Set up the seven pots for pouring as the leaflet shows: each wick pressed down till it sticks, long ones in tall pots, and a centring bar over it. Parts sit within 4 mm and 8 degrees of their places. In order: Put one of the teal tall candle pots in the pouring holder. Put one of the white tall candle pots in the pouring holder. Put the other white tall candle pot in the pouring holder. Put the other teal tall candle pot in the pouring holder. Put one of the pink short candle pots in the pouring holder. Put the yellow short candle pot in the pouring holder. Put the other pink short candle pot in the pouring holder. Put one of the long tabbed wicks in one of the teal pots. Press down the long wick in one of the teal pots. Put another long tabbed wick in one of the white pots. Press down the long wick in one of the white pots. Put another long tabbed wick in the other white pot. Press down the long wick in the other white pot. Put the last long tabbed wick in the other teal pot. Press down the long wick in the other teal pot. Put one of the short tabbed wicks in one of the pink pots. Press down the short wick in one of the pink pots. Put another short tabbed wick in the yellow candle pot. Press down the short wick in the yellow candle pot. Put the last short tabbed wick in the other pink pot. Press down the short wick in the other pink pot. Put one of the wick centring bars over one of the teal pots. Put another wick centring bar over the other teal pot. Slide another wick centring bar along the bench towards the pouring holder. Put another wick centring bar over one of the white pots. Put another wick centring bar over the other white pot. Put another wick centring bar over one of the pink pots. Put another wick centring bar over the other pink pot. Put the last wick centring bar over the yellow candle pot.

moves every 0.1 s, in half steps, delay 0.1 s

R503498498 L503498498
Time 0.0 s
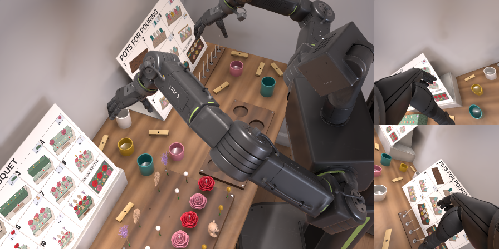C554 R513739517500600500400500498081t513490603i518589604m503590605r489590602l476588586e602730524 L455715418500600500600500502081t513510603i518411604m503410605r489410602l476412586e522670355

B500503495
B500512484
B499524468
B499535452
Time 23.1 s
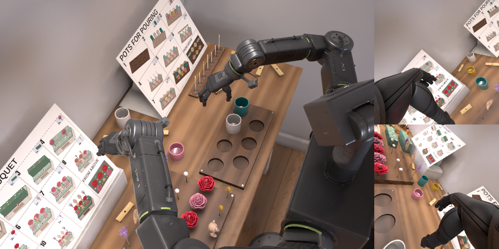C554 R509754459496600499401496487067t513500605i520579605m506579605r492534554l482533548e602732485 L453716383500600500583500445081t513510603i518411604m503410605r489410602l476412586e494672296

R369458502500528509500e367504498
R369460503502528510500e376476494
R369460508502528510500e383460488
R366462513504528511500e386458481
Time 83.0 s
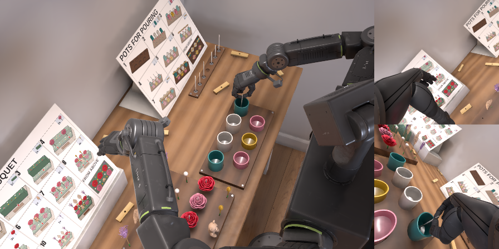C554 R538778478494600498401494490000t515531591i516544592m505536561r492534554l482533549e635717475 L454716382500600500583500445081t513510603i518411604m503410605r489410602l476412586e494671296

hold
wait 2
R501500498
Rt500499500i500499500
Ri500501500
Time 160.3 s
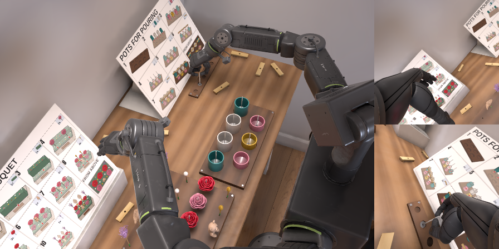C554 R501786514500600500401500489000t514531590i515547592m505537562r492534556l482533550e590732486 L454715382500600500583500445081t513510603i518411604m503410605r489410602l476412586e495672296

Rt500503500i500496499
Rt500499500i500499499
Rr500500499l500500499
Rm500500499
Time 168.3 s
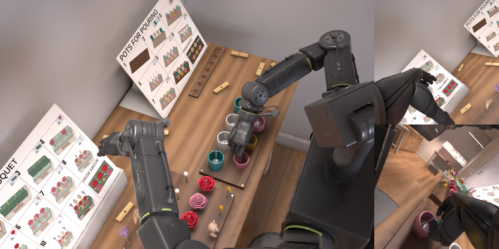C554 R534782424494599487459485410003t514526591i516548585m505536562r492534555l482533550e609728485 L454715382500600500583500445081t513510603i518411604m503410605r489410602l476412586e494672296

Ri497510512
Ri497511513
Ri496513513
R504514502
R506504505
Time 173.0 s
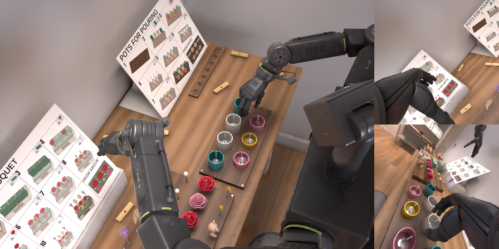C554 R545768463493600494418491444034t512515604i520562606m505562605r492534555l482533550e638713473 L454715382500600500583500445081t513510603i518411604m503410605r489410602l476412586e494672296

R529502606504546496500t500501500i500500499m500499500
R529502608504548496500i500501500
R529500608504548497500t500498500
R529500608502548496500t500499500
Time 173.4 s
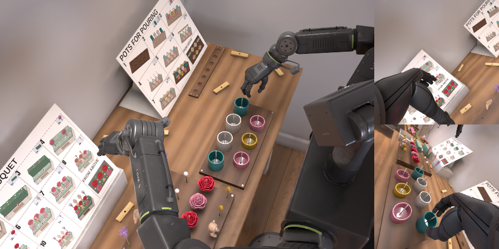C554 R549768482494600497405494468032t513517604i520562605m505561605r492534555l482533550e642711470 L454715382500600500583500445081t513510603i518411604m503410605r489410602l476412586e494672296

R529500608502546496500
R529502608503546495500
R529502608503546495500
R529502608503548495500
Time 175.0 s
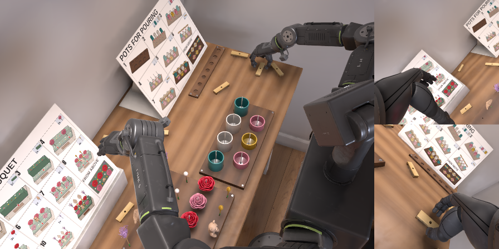C554 R562791531500600500408500538032t513517604i520562605m505561605r492534555l482533550e632715477 L454715382500600500583500445081t513510603i518411604m503410605r489410602l476412586e494672296

hold
R501498498
R501500498500502500500
R501506498
R501512498
R501518498
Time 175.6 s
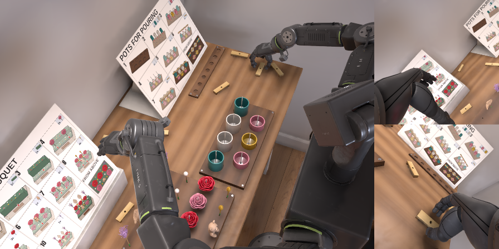C554 R562792531500600500408500539032t513517604i520562605m505561605r492534555l482533550e631715477 L454715382500600500583500445081t513510603i518411604m503410605r489410602l476412586e494672296

R501516498
hold
hold
hold
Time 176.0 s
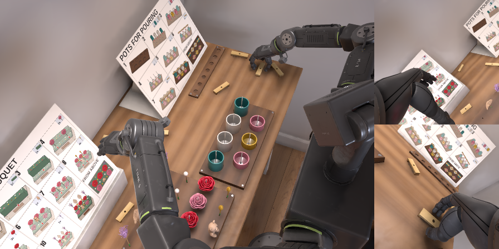C554 R562795531500600500408500539032t513517604i520562605m505561605r492534555l482533550e631716478 L454716382500600500583500445081t513510603i518411604m503410605r489410602l476412586e494672296

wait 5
Rt500505500i500495500m500495500
Rt500510500
Rt500504500i500495500m500495500
Rt500504500i500495500m500495500
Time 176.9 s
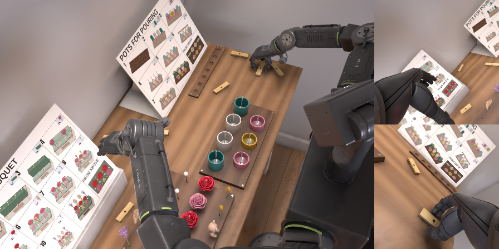C554 R562795531500600500408500539022t513523604i520558605m505557605r492534555l482533550e631716478 L454715382500600500583500445081t513510603i518411604m503410605r489410602l476412586e494672296

Ri500497500m500498500
Rt501509498i499496499m500496498
Rt500501500i500498500m500498500
Rt500503499i500497499m500498499
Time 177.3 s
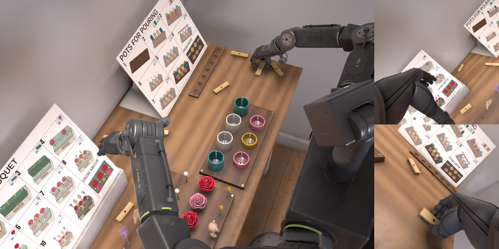C554 R562795531500600500408500539015t513526604i520554605m505554605r492534555l482533550e631716478 L454715382500600500583500445081t513510603i518411604m503410605r489410602l476412586e494672296

R500486496t501513496i499492498m500492498r500500499l500500499
R496472487t503525489i498487495m499488494r500500497l500500498
R484454461t503526489m499488494
R471444432t502524490m499488495l501500498
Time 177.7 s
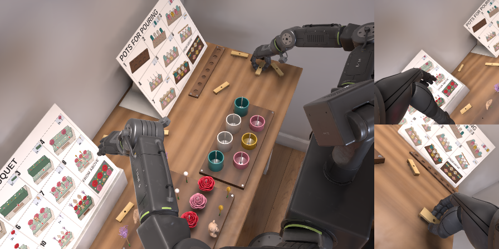C554 R561792530500600500408500539013t513527603i519552605m505552605r492534553l482533548e632715477 L454716383500600500583500445081t513510603i518411604m503410605r489410602l476412586e494672296

R462438407500502500500t502522491m500489495r500500498l501500498e531468478
R457434394t502520492i499489496m500490496r500500498
R454434387t501518493i499490497m500492496r500500498l500500498
R452434386t501516494i499492497m500493497r499500498l500500498
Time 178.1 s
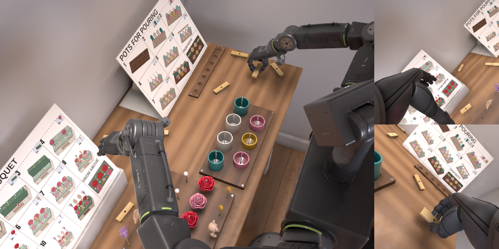C554 R555782515500600500408500540013t513527604i520552605m505552605r492534551l483533546e637709473 L454716382500600500583500445081t513510603i518411604m503410605r489410602l476412586e495672296

R452434386t501514495i499493498r499500498
R452434386t500513496m500494498r500500498l500501498
R452434386t500512496i499494498r500501498
R451440388500502500500
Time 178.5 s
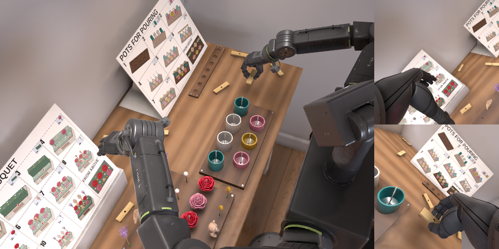C554 R547771497501600500408500540013t513526604i520552605m505552605r492534549l482534544e638706472 L454716382500600500583500445081t513510603i518411604m503410605r489410602l476412586e495672296

R454462394t501511497l500501499
R460486406t501512497r500501499
R472512435t502513496
R487526464
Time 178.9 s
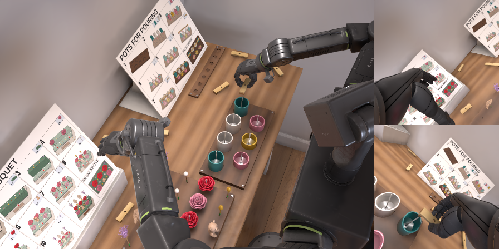C554 R539766480501600501409500541014t512526604i519552605m505552605r492535547l482535543e634709475 L454716382500600500583500445081t513510603i518411604m503410605r489410602l476412586e495672296

R496524485
R501514494
hold
R501500498499500502500
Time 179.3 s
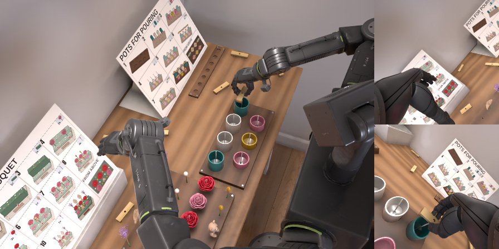C554 R538769477501600500409500541013t513526604i519552605m505552605r492535547l482535543e633710476 L454715382500600500583500445081t513510603i518411604m503410605r489410602l476412586e495672296

hold
hold
hold
R504500497504498500500
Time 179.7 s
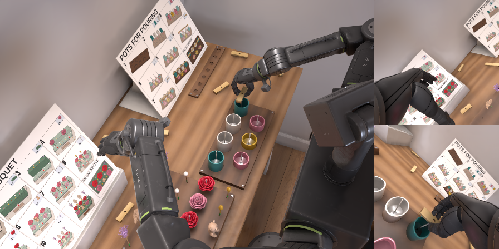C554 R538769477500600500409500541013t513526604i519552605m505552605r492535547l482535543e633710476 L454715382500600500583500445081t513510603i518411604m503410605r489410602l476412586e495672296

R504504496508496502500
R504508496
R503514495
R502520496
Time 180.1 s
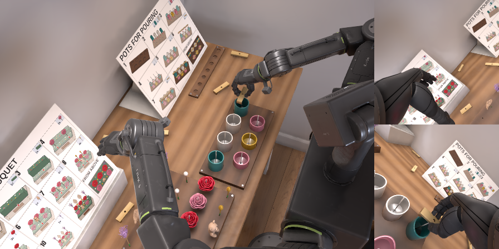C554 R539771477499600503408498539013t513526604i519552605m505552605r492535547l482535543e634710476 L454715382500600500583500445081t513510603i518411604m503410605r489410602l476412586e495672296

R501528498
R501534498
R501536498
R501532498
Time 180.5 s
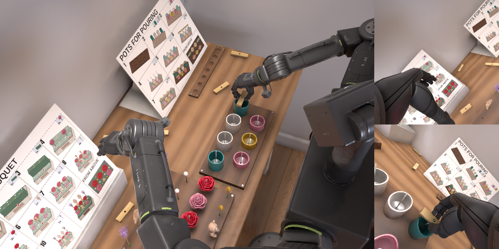C554 R538777477499600503408498539013t513526604i519552605m505552605r492535547l482535543e632711476 L454716382500600500583500445081t513510603i518411604m503410605r489410602l476412586e495672296

R501526498
R501514498
R502506496
hold
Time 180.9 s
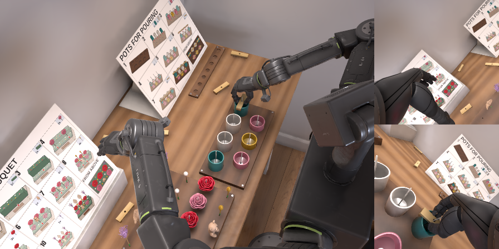C554 R538780477499600503408498539013t513526604i519552605m505552605r492535547l482535543e631712477 L454716382500600500583500445081t513510603i518411604m503410605r489410602l476412586e495672296

hold
hold
R501500498t500510497i500496499m499495498r500501500
Rt500503499i500499500m500498499r500501500
Rt500499500i500501500m500501500r500499500
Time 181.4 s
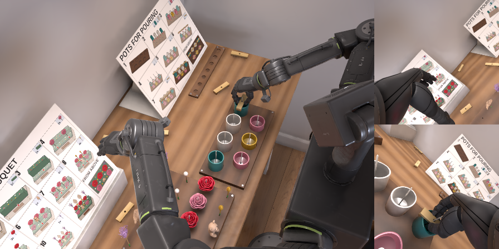C554 R539780477499600503408498539014t513526604i520553605m505552605r492536547l482535543e631712477 L454715382500600500583500445081t513510603i518411604m503410605r489410602l476412586e495672296

Rt500499500i500501500r500499500
Rt500498500i500502500m500502500
R501498498t500498500i500502500m500503500
R501490498t500498500i500502500
R501476498t500498500m500503500r500500501l500500501
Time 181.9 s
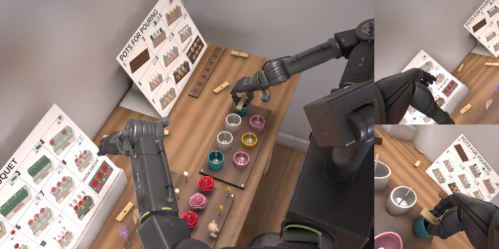C554 R539780477499600503408498539020t513523604i520556605m505556605r492535547l482535543e631712477 L454716382500600500583500445081t513510603i518411604m503410605r489410602l476412586e495672296

R501456498r500500503l500500502e513496493
R501440498i500501500r500499503l500499502e513494491
R502442496t500499500i500501500r500499506l500498505e513494491
R502454496l500499503
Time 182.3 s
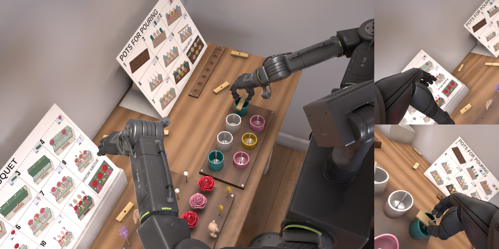C554 R539773477499600503408498539022t513522604i520556605m505558605r492534550l482534545e634711476 L454715382500600500583500445081t513510603i518411604m503410605r489410602l476412586e495672296

R501474498i500501500l500500503
R501486498r500500502l501500503
hold
hold
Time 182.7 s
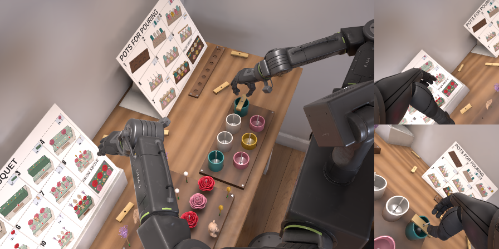C554 R539768477499600503408498539023t512522604i520558605m505558605r492534554l482533549e634710475 L454716382500600500583500445081t513510603i518411604m503410605r489410602l476412586e495672296

hold
R501496507t500496500i500503500m500504500
R503496521500498500500t500490500i500509500m500509500
R504504551t500485500i500514500m500514500
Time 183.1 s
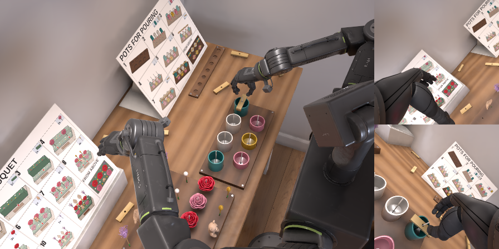C554 R539768478499600503408498539030t512518604i520561605m505561605r492534555l483533550e634710475 L454715382500600500583500445081t513510603i518411604m503410605r489410602l476412586e495672296

R505518579t500482500i500517500m500517500
R509528603500498500500t500482500i500516500m500518500
R509534616500496500500t500483500i500514501m500517500r500500501
R511536622500496500500
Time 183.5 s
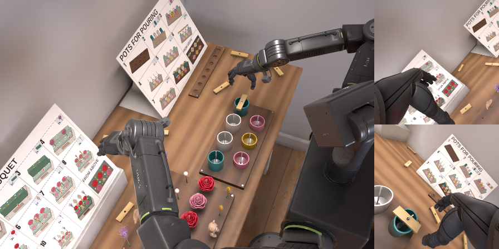C554 R539772494499600502407499537072t512497604i520581606m505582606r492534555l483533550e634710475 L454715382500600500583500445081t513510603i518411604m503410605r489410602l476412586e495672296

R510536623500496500500i500505500
R510536623i500503499
R510536623500498500500
R508536623500496500500
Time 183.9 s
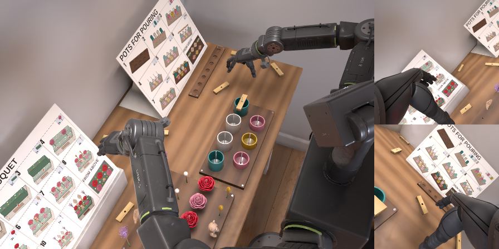C554 R541779517500600501406499535081t512491604i520584606m505588605r492534556l483533550e629714479 L454715382500600500583500445081t513510603i518411604m503410605r489410602l476412586e495672296

R508536623
R508536623500496500500
R508536623
R508534618500496500500
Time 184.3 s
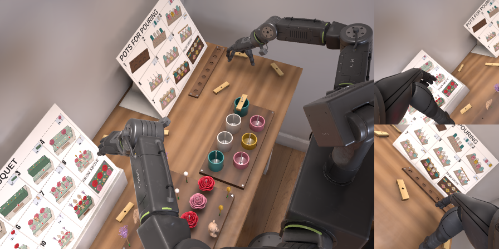C554 R542786538500600500406500533081t512491604i520584606m505588605r492534556l483533550e619722483 L454715382500600500583500445081t513510603i518411604m503410605r489410602l476412586e495672296

R506532608
R505530579
R503528548
R503516521
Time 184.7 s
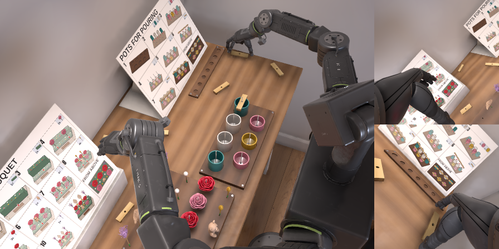C554 R543791551500600499405500532081t512491604i520584606m505588605r492534556l483533550e606731485 L454716383500600500583500445081t513510603i518411604m503410605r489410602l476412586e495672296

R501506507
hold
hold
hold
R501504498
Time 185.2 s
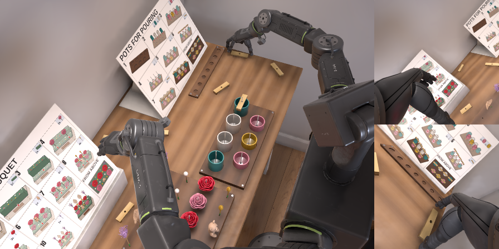C554 R543792552500600500405500532081t512491604i520584606m505588605r492534556l483533550e604732485 L454715382500600500583500445081t513510603i518411604m503410605r489410602l476412586e495672296

R501512498
R501518498
R501518498e487504500
R501512498
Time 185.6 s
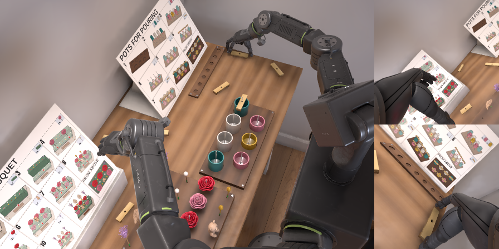C554 R543794552500600500405500532081t512491604i520584606m505588605r492534556l483533550e603734485 L454715382500600500583500445081t513510603i518411604m503410605r489410602l476412586e495672296

hold
hold
hold
R502500496t500505501i500501499m500497500
Rt500508501i500496499m500492500
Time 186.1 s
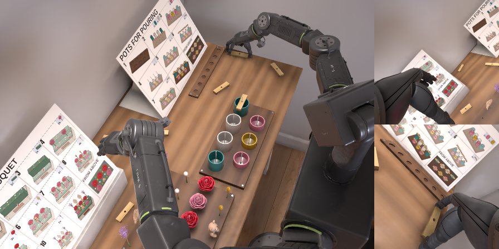C554 R543795553500600500405500532081t512491604i520584606m505588605r492534556l483533550e602733485 L454715382500600500583500445081t513510603i518411604m503410605r489410602l476412586e495672296

Ri500494499m500495500
Rt500505500m500495500
Rt500499500i501503499m500499500
Rt501515501i500497501m500492500r499500499l500500499
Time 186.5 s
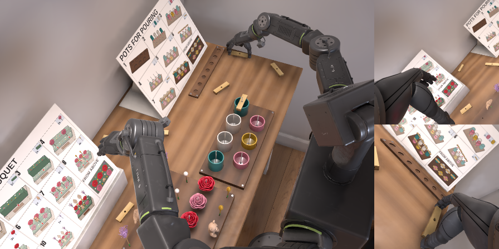C554 R543796552500600500405500532069t512498605i520579605m505582605r492534556l483533550e602733485 L454715382500600500583500445081t513510603i518411604m503410605r489410602l476412586e495672296

Rt501530499i499488502m500486499r500500497l500500498
Rt502540494i499480500m500480497
Rt502536494i499480500l500500498
R500496496t502534495m500482498r500500498l500500498
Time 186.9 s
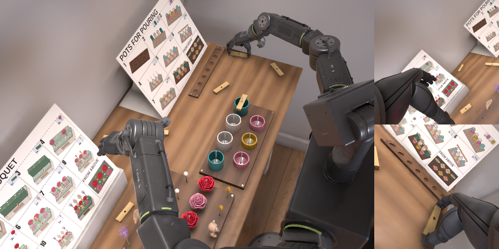C554 R543796552500600500405500532054t511508605i521583605m505565603r492534553l482533548e602733485 L454715382500600500583500445081t513510603i518411604m503410605r489410602l476412586e495672296

R500484496t504524496i497479500m500502501r500500498
R498466490500496500500t504514498i497483501m500512502r500500498l501500498
R496442469500490500500t505509499i497485501m500515502r500500498
R488426440500482500500t504503500i498487502m500505501r500500498l500501498
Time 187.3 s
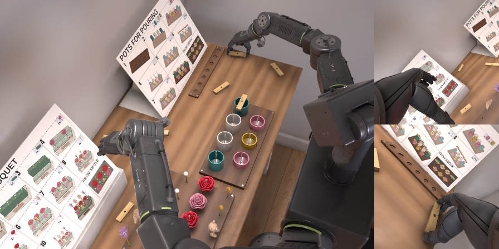C554 R543793552500600500405500531057t512507605i521584604m505569605r492534551l483533546e605731485 L454716383500600500583500445081t513510603i518411604m503410605r489410602l476412586e495672296

R481432408502472501500t502502500i499490501m500501500r499500498l500500498
R474446382500462500500t501502500i499491501m500499500r499501498l500500498
R472462365500456500500t500502500i500494501m500502500r499501499l500501499
R470470360498454499500t500502500r500501501l500501501
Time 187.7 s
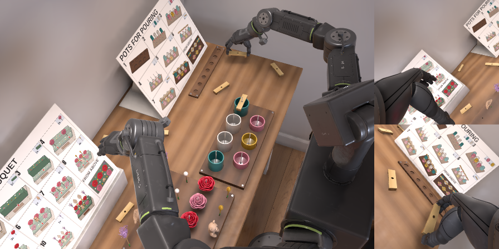C554 R539783537500600501401500515062t514502605i520580605m505573605r492534549l482533544e615724484 L454715382500600500583500445081t513510603i518411604m503410605r489410602l476412586e495672296

R471472358497454501500m500502500r500501502l500500502
R471474358497454501500t499502500i500496500r500500503l500499503
R471474358497454501500m500501500r500500503
R469474357497454501500m500501500l500499502
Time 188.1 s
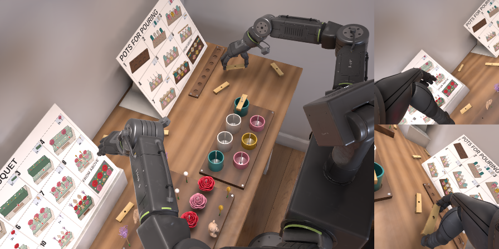C554 R534778514500600501401500489064t513501604i520580605m505575605r492534551l482534546e621720482 L454715382500600500583500445081t513510603i518411604m503410605r489410602l476412586e495672296

R468472359497454501500r500500502
R468472359497454501500t500502500m500501500l501500501
R469474357500454500500l501500501
R469474357500454500500r500500501
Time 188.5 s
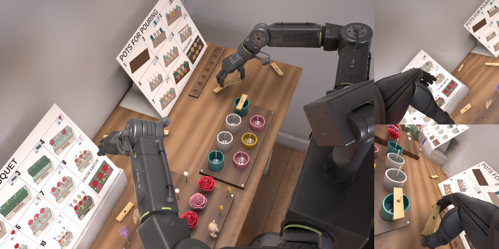C554 R529774491500600501407500464065t512500604i520579605m505576605r492534553l482533548e621720482 L454716382500600500583500445081t513510603i518411604m503410605r489410602l476412586e495672296

R469474357498454499500i499498501l500500501
R468472359497454501500t501503501
R468472359497456501500
R470474360497456501500e430528514
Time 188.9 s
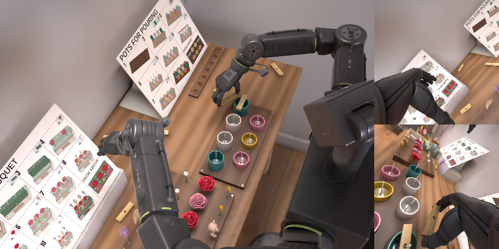C554 R524770468500600501419500441065t513500604i520580605m505576605r492534554l482533549e614724484 L454715382500600500583500445081t513510603i518411604m503410605r489410602l476412586e495672296

R471474358500454500500t500503500i500497500e415528513
R470472360500454500500t500507500i500495500m500498500r500500499l500500499
R470472360500454500500t500510500i500493500m500497500r500500498l500500498
R471476362497456501500t500508501i500495501
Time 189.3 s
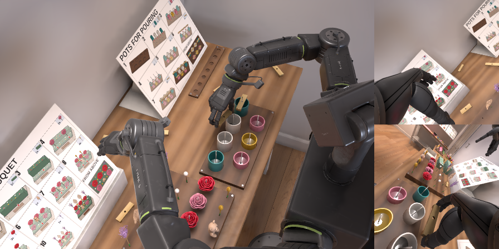C554 R519766445500600501437501422064t513501604i520580605m505575605r492534554l482533549e599729486 L454716382500600500583500445081t513510603i518411604m503410605r489410602l476412586e495672296

R472496372497460501500t500505501m500499500r500500498l501500498
R478518388499464502500t500503500i500496501m500501500r500500498l501501498
R485536423500476500500m500502500l500501499
R494542459t501502500r500501500l500500501
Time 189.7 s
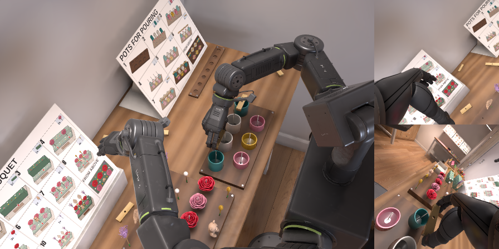C554 R514766424500600501456500410063t512501605i520580605m505574605r492534551l482534546e583735484 L454716382500600500583500445081t513510603i518411604m503410605r489410602l476412586e495672296

R499530484i499497500r500500501
Rm500501500r500500502
R501504498l500500501
Rr500500502l500500501
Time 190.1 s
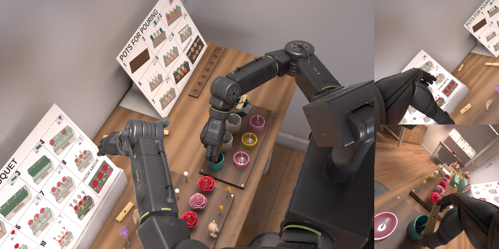C554 R513771421500600500459500409065t513500604i520580605m505576605r492534552l482533547e581737484 L454715382500600500583500445081t513510603i518411604m503410605r489410602l476412586e495672296

Rt500502500i500497500
Rl500500501
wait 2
R503500499
hold
R502500501
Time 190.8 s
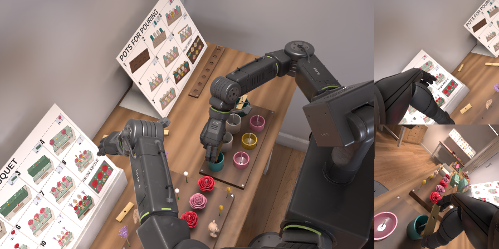C554 R513771421500600500459500409065t513500604i520579605m505576605r492534554l482533549e582737484 L454716382500600500583500445081t513510603i518411604m503410605r489410602l476412586e495672296

hold
Rl501500501
R503498499
hold
R501498498500504500500
R497498501501514498500
R495502502502518496500
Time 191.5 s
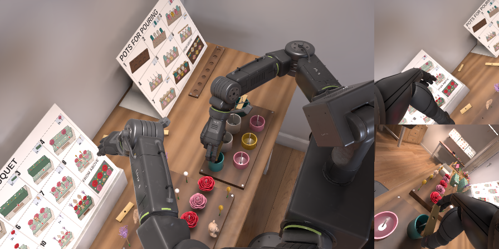C554 R513771421500600500458500409065t513500604i520579605m505576605r492534554l482533549e582736484 L454716382500600500583500445081t513510603i518411604m503410605r489410602l476412586e495672296

R497508501502514496500
R500516500
R501524498
R501532498
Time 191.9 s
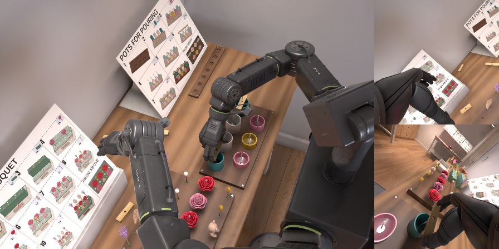C554 R513773422502600501452502412065t513500604i520579605m505576605r492534554l482533549e582737484 L454716382500600500583500445081t513510603i518411604m503410605r489410602l476412586e495672296

R501536498
R503536499
R503530499e503504499
R503520499
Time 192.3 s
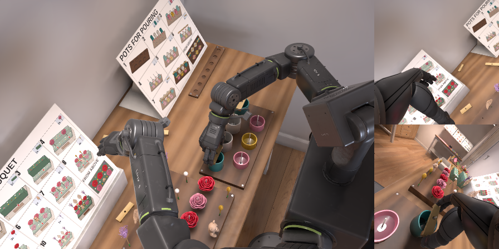C554 R513779422502600501452502412065t513500604i520579605m505576605r492534554l482533549e583739483 L454716382500600500583500445081t513510603i518411604m503410605r489410602l476412586e495672296

hold
R501504498
hold
hold
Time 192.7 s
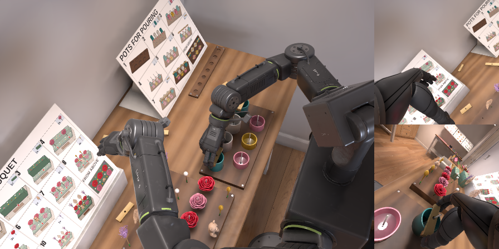C554 R513781422502600501452502412065t513500604i520579605m505576605r492534554l482533549e583739483 L454716382500600500583500445081t513510603i518411604m503410605r489410602l476412586e495672296

hold
Rt500502500i500499500
R501500498t500501500
Rt500499500i500501500
Rt500498500i500501500m500502500
Rt500498500i500502500m500503500
Rt500497500i500503500m500504500
